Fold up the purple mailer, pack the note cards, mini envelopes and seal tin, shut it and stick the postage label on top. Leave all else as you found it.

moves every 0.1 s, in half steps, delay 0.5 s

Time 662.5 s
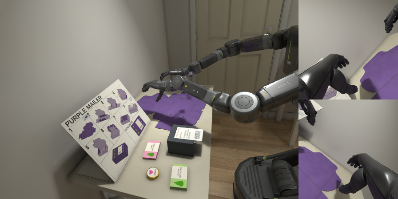C527 R510619537441579513422439517075t515502625i521592626m504592625r488593622l473590609e631578549 L484612479448580531558559445074t515498625i521408626m504408625r488408622l472406608e574591393

hold
R499500496 L501502497
R495520493500498500500 L500520494
R493540492 L498540490500498500500
R497546492 L500544489
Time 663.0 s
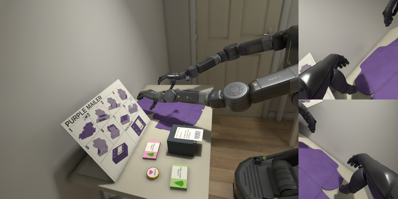C527 R508623539440579513423439517075t515502625i521592626m504592625r488593622l473590609e631580547 L476623484446578533557562445074t515498625i521408626m504408625r488408622l472406608e574588404

R502534493 L508536493
R512516491500498500500 L519518493
R523508487 L528508488
R533506484500496500500t500495499e521504522 L533506484500496500500t502505500
R542504481500492500500t500493499e531502532 L539502479500494500500t502507499
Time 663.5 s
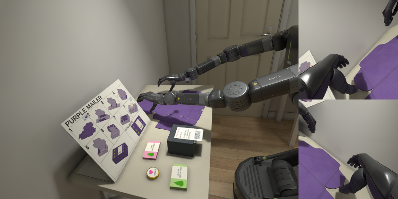C527 R507629537440579512423439516075t515502625i521592626m504592625r488593622l473590609e629585544 L475629482446578532557561446074t515498625i521408626m504408625r488408622l472406608e575588408

R551502475500490500500t501491499e536502536 L548502474500492500500t502509499
R556502473500490500500t501490499e540502534 L551502471500492500500t503510499e541568462
R558504473500490500500t501489499e539502533 L554502468500492500500t502510499e542560464
R556504473500488500500t501489499 L555502470500492500500t502511499e546554469
R556506473500488500500t501489499 L557504469500490500500t502511499e547552472
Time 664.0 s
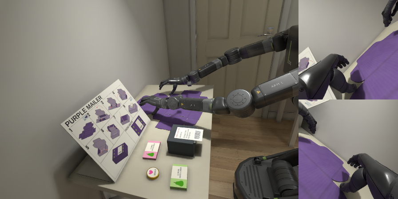C527 R512632535440579511422439515069t514508625i521592626m504592625r488593622l473590609e634587548 L480632480446578532558562447069t513492625i521408626m504408625r488408622l472406608e581602401

R553506475499490498500t501489499 L557504469500490500500e548548474
R545506477499492498500t501489499 L557506469499492498500t502511499e547544477
R537506480500492500500t501488499 L555506470499492498500e548540480
R525508487 L550506473498492501500t501511498e545534484
R514508493t501488498 L544506476498492501500t501511498
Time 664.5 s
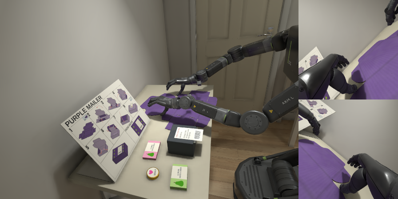C527 R524631529439579506422438508072t515505624i521592626m504592625r488593622l473590609e642586555 L492632474444578529560562450072t515495625i521408626m504408625r488408622l472406608e590615394

L537506478499494498500t501512498
Rt502487498 L532506482499494498500
Rt502487498 L522506486
L512506491
Rt502487498
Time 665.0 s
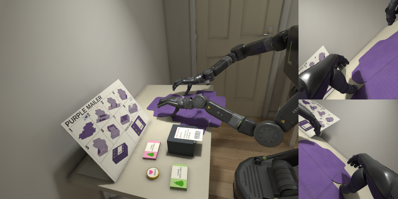C527 R533631524438578502422438502073t514504625i521592626m504592625r488593622l473590609e649587559 L507631467442577524564562455073t515497624i521408626m504408625r488408622l472406608e603626387

hold
Rt501487498i500502500m500502500r500501500l499505498 Lt501508499m500501500r500501500l501501500
R501492497t502481497i500507500m500507500r500507500l500507497 L498490494t500497500i500506500m500507500r500507500l501506502
R496470499499500498500t502476495i500510500m500513500r500509500l499511495 L490468495t500490500i500511500m500512500r500512500l500510501
R508462480507496491500t502477494i500509499m500512500r500512500 L483436493497498491500t500488500i500511500m500512500r500512500l500508501
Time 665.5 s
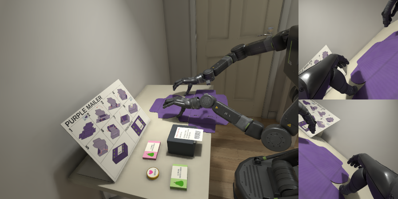C527 R534631524438578502422438502074t515502624i521592626m504592625r488593622l473590609e649586560 L513631464441578522565562456075t515498624i521408626m504408625r488408622l472406608e607629386

R531470451517492483500t500491498i500507499 L480416492492496477500t500488500i500510500m500505500r500505500
R556488425527488475500t498505502l499506497e475436503 L479404488489494464500t500496500i500505500m500504500r500504500l500504500
R568500412534486471500t498509504l499505497e466438493 L478402487487492453500t500497500i500503500l500504500
R570506407539482471500t499508503e455444480 L480406490486490450500t499500500m500501500
R574508403541480472500e449452472 L480414499488490449500t500492499i500505499m500502499
R574508405545478477500e443460461 L484428510489486451500t500498500i500501500m500501500e434384560
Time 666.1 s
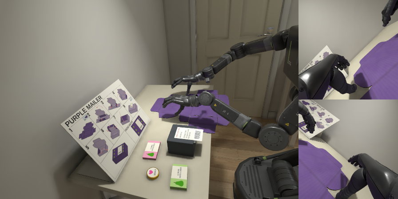C527 R534626522442581503419442499096t517479619i521602625m504605625r487604622l473599605e647579561 L510623464445581520569557456055t515489624i521419626m504420625r488420622l473416609e599623387

R574508405546476479500e437466448 L485444518491482452500i500499500e444378558
R573508408547474483500e433470437 L485460523492478454500i500498500
R571508408547474487500e432478429 L487468528494478453500i500499500
R560520425539476490500 L494480524494482466500
R543536448528484494500 L500490511
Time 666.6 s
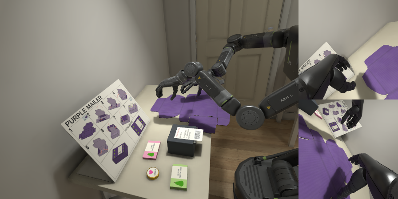C527 R552627500459588524410466472096t515487623i521606624m504606625r488606622l472601604e636566556 L506601462483598508589519458043t515482624i521425625m504423625r488422622l473420609e578598400

R523544475514492497500
R510540488 L502500499
R504524499500498511500
R507508502498496529500e508528504 L503498501500500500500
R511500502495494540500t501502501e511536507
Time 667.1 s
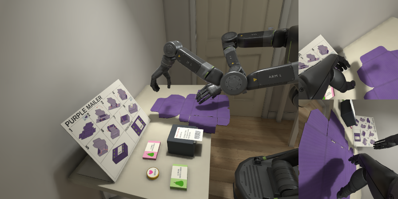C527 R569631479461578548417493445096t515487623i521606624m504606625r488606622l472601604e621563540 L504593468519598502595482473045t515483624i521423625m504423625r488422622l473420609e573574415

R512498504495494544500t503502501e513542508
R510500503495494534500t503503501 L500500500
R505500502498496518500
R501502504t504503501
R499502503
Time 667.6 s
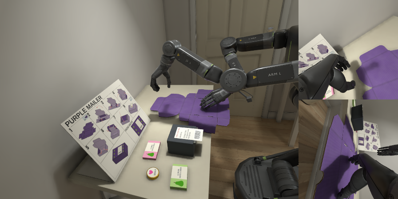C527 R572637477450571550420486441096t513486622i521606624m504606625r488606622l472601604e621571538 L504593468519598502595483474045t515483624i521423625m504423625r488422622l473420609e573574415

Rt505503501
hold
Rt506504502
L504496501
hold
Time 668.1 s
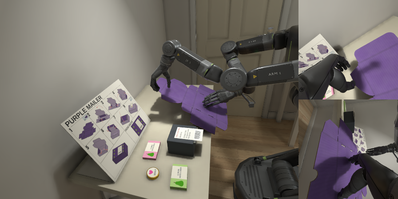C527 R573636477437562547426470439096t513487622i521606624m504606625r488606622l472601604e622575539 L504593468519598502595483474045t515483624i521423625m504423625r488422622l473420609e573573415

Rt506505501i501499500
hold
Rt507505501i501498500
Ri500497501
Ri500494502 L499500498
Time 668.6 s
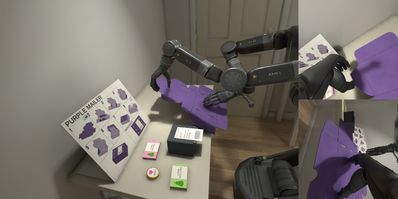C527 R573636477437562547426470439096t513487623i521606624m504606625r488606622l472601604e622575539 L504593468518598502595483474045t515483624i521423625m504423625r488422622l473420609e573574415

Rt507505501i500493502 L494516500
Ri500492502 L487538505
Rt508504501i500492503 L487550505
Ri501493502 L494546502
Ri501492502 L509536497
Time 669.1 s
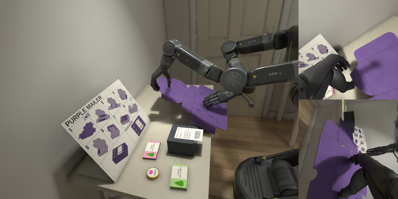C527 R573636477437562547426470439096t514487622i521606623m504606625r488606622l472601604e622575539 L504593468518598502595483474045t515483624i521423625m504423625r488422622l473420609e573574415

R496504501498500501500 L524528491
R492508501505504490500 L529514487
R489510500515510476500t509504501 L530504489
R487512500519510465500 L526496490
R489512500519508465500e486494479 L526496489
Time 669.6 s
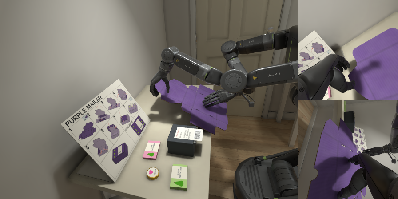C527 R573636477437562547426471439096t514488622i521600626m504606625r488606622l472601604e622575539 L502603469519598502595482474045t515483624i521423625m504423625r488422622l473420609e574578415

R493510498513504476500e496508489 L526496490
Rt508502500 L529496492e500514477
Ri503498501 L533492490e495510468
L536486487e493506462
R502510506501502496500i504500500 L551472482501500496500e492502460
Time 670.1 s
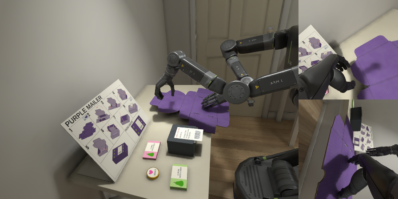C527 R572637477452566558419492441096t514488623i521597626m504606625r488606622l472601604e618571534 L509606466518598502595483474045t515483624i521423625m504423625r488422622l473420609e576587410

Rt504501500i505501500 L570458475499500492500e496502465
Rt503501500i505502500 L583456470497500491500e499506475
Rt501501500 L587462469496500489500e497500469
Ri506502500 L588474468495500487500e491488450
Ri507503499 L590484467497502486500e485472429
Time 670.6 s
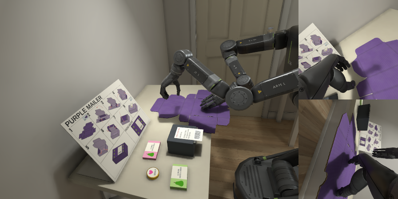C527 R571637476456566560419499442095t519491623i518595627m504606625r488606622l472602604e618572534 L516604464518598502595483474045t515483624i521423625m504423625r488422622l473420609e575590404

Ri507504499 L592500467498502488500e489472421
Ri508504499 L592510465497500491500e496482425
L588520468e501486432
Ri508504499 L579528471e505488437
Ri508503499 L567534478e506486445
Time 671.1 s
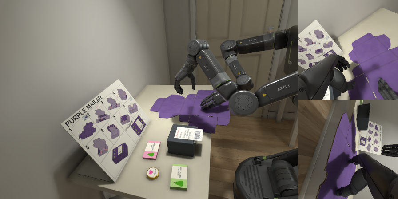C527 R571637476456567561418499442095t519492623i518596627m504606625r488606622l472602604e618572534 L539595456526596500593475474045t515483624i521423625m504423625r488422622l473420609e573589390

Ri509503500 L555532482e505482449
Ri508502500 L536522487501500497500e503484467
Ri508502500
Rt499500500i508501500
Ri508500501
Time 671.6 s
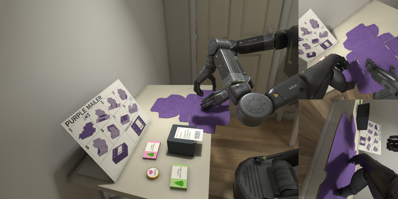C527 R571637477456567561418499443095t519492623i519597626m504606625r488606622l472602604e618572534 L562600447530595498592470475045t515483624i521423625m504423625r488422622l473420609e574585372

hold
Rt497498501i509502500
Rt497497501i509504499
Rt497497500i509505498l500502499 L498500501
Ri509507498
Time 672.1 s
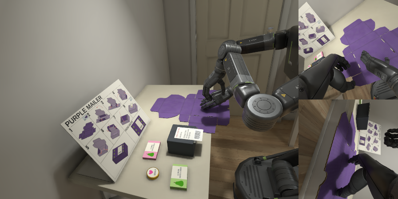C527 R571637477456566561418498443095t519491623i520597626m504606625r488606622l472602603e618572534 L568604445531595499592470474045t515483624i521423625m504423625r488422622l473420609e574583368

Ri509509497 L498500501
Ri510511496
Ri510512496
R502512499i510514495 L485490505e494484502
Ri510513495 L451470518e484446508
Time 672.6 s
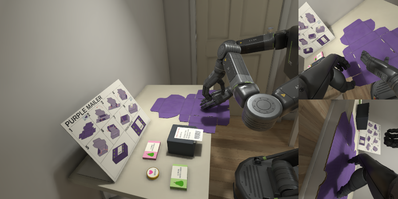C527 R571637477456566561418498443096t516488623i521596627m504606625r488606622l472603603e618573534 L568604445531595499592469474045t515483624i521423625m504423625r488422622l473420609e574583368

L417454530e477426519
Ri509508496 L400456536501500502500e481440535
L397472537501500504500e486466543
L395488538503500509500
L395504534503500514500
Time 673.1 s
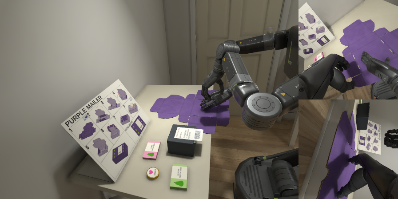C527 R571637477456566561418498443096t515488623i522605624m504606625r488606622l472604602e618573534 L563602447531595499592469474045t515483624i521423625m504423625r488422622l473420609e573579368

Ri508505498 L399514521504502516500
R502502499 L403518497502504518500
R500486500i507504498 L413518453499508522500
R498472507497494491500t500501500i502497501 L435516421498512524500t500504500i500496500m500495500r500496500l500496500
R497470522488484483500i499495502 L477518413500514523500t500505500i500495500r500495500l500495500
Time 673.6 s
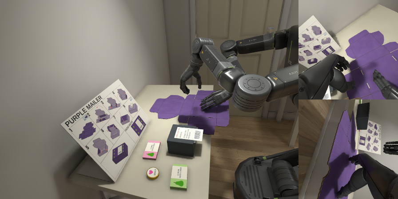C527 R571637477456567560418498443096t515488623i522607624m504606625r488606622l472604602e619573534 L536596456527596500593474474045t515483624i521423625m504423625r488422622l473420609e569569379

R495476540477474478500t500502501i494494503m500498500r500498500l500499501 L523522422502516523500
R493486551470466470500t500501501i495496502 L571526436505516519500
R490490555469464467500i496496502m500497500r500497500l500498501e568430576 L598528454506516517500
R489490553471466466500r500499500 L601528479507516512500
R488492545476470468500t500502501i500498501m500498500r500499500l500501500e524402513 L589526498505516509500
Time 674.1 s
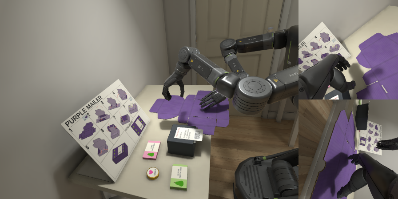C527 R570634478458571556421501439096t515489623i526608623m504606625r488606622l472604602e621568539 L517601444510600498594490466051t515486624i521420625m504420625r488419622l472417609e571572369

R490494531481478477500t500505501i500499500m500499500r500499500l500499501e498402482 L562518512503512503500
R490494520488488485500t500501501i500501500m500499500l500501500 L537510514501506502500
R500498513493490488500i500501500l500499501e483438464 L523504517500504500500
R503498509494490489500i500501500e481444458 L524504519500504500500
R497496510495494493500i500499500 L524502519
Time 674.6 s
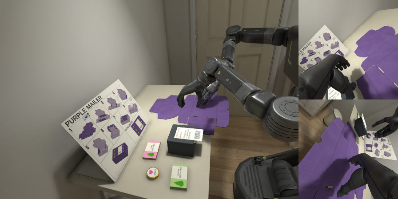C527 R569633490469592525444504417096t515491624i521602626m504603625r488603622l472603603e635549555 L537608435495600503588506453054t515488624i521418625m504418625r488418622l472415609e582578347

R491494510496496495500e509526520 L523502517501504502500
R496496512495494491500e526574554 L521502518
R500500519494492489500e526576548 L522504520501504502500
R502498516494490489500r500499500e520560533 L525504523501504502500
R498502513496488489500 L546508539503508503500
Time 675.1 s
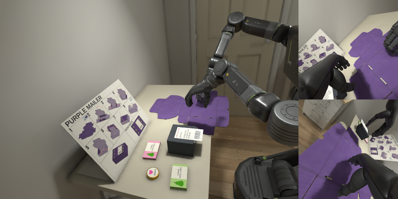C527 R567632494477596516453503412095t516492624i521602625m504602625r488603622l472601604e632533547 L545610439494600504586507449055t515488624i521418625m504418625r488418622l472415609e582580348

R499516515495488487500 L574520563503512503500
R498522511495492491500 L589522576505516507500
R500528506 L596528578505516509500e490540565
R503530501 L598538565509514514500e501548551
R502530499 L601550549515514518500
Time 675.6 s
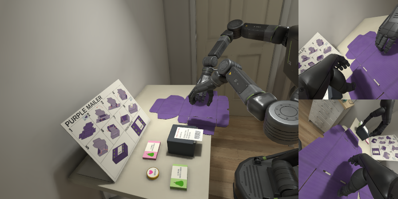C527 R566632497485598511459504409095t516492624i521602625m504602625r488602622l472602604e637549556 L552612445492600505583509445055t515488624i521418625m504418625r488418622l472415609e580583352

R504528501 L603566533521514522500
R504528501 L596568525523514523500
R502526499507500495500i501499501 L567548516517510517500
L526518508
Rt500501500 L501502502
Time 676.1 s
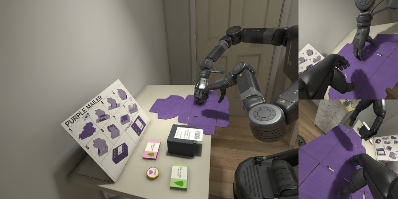C527 R566637498487599507463502407095t516492624i521601625m504601625r488602622l472602604e636555557 L573619462485598512575520437055t515488624i521418625m504418625r488418622l472415609e578591364

Rm500499501
Rt499501501 L492498496t500497500i500502500m500502500r500502500l500501500
R503520501 L468478477495496493500i500501500m500501500r500505500l500505500e482466481
R502514506t499502501 L436452453488492485500t501486499i500507500m500503500e469432460
R502512512509496495500i501499500 L416436439485490482500t500497500i500503500m500504500l500502500e466414446
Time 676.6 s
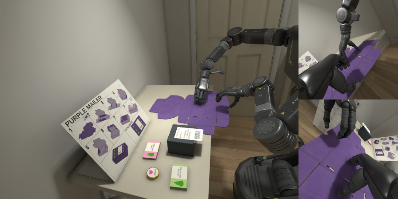C527 R566638499486599505463499407095t515492624i521601626m504602625r488602622l472602604e637558558 L590630468473593526566538435055t515488624i521418625m504418625r488418622l472415609e588607366

R503512520507494495500m500499502 L411434436485490482500t500491499i500505499l500501500e476414445
R506512528 L411438441486488486500t499504501i501500500m500502500e485422448
R507512531505496496500m499495502 L406442447490486489500i500499500
R504512524t500501500i500496501m499496501 L400450453493484492500i500499501
Rt500507502i500494502m500494501 L395454457496482495500t500502500
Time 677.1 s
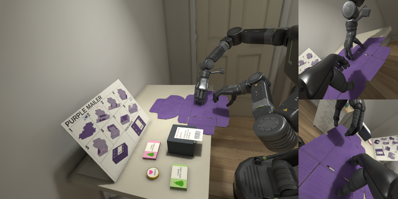C527 R566637499487599506463500407095t515493624i521602625m504602625r488602622l472602604e637557558 L582624461478595520570530436044t516481624i521422625m504420625r488422622l472420609e585601362

Rt501512502i499491502m500492501 L393458458497482497500
Rt501512502i499490502 L397458461499482496500
R505512507 L429470475499488498500
R505514507506500498500i500492502 L471488489
Rt500503501i500494502
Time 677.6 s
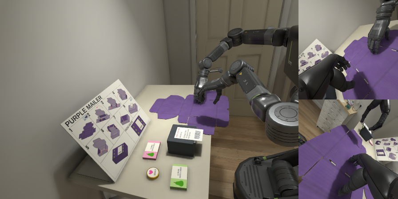C527 R566637503487599505467501406096t515495625i521604625m504609625r488602622l472602604e640559559 L554609445487599509581516444045t515483625i521423626m504423625r488422622l472420609e581580349

Rt500501500i500495501m501496500
Rt500499500i500496501m501497501
Rt500502500i500494501m501496501
Rt500501500i500495502
Rt500499500m500498501 L503500503
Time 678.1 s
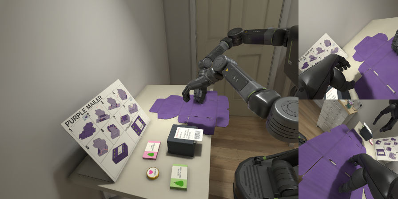C527 R566637504487599506467501406087t515501626i521602625m503605625r488602622l472602604e640559559 L539603439488599507586514451045t515483625i521423626m504423625r488422622l472420609e581577348

Rt500498500i500496501
hold
Rt500502500i500495501m500497501
Rt500504500i500494501
R505504502t500503500 L485494512499498498500
R505484502506502498500t500498500i500498501m500499501r500502500l500501500 L445482537497496497500
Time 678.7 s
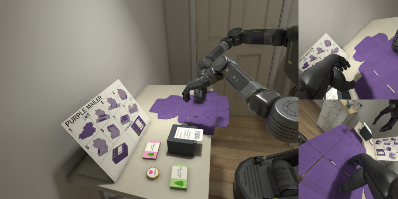C527 R566637504487599506467501406087t515501626i521601626m504604625r488602622l472602604e640559559 L540603439488599507586514451045t515483625i521423626m504423625r488422622l472420609e581577348

R504468494505506502500t501489498i501503500m500502500r500504500l500502499 L410472558496494495500e456482584
R504466475507518512500t501486497i500507498m500504499r500505500l500503498 L400468564495494493500e456474595
R508478459509526520500i500505498 L410470556495494493500
R510488458509524520500l500502499 L436480540498494494500
R511492466505516515500t500498499e473432461 L457484528499494496500
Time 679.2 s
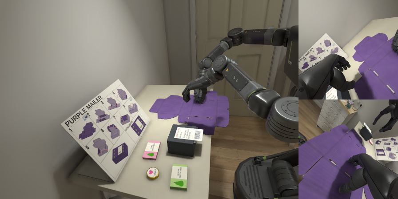C527 R566637504487599506467502406084t515502626i520600626m504603626r488602622l472602604e640558559 L537603440489599507587513452045t515483625i521423626m504423625r488422622l472420609e578577352

R513498470504514511500e484478480 L468488522498494494500
R509500473503514509500e494518500 L470490524498494494500
R506498475504514511500e503542514 L471490525500494494500
R505500473507518514500e502566518 L470490528498492490500
R506496464511522517500 L468486535500488481500
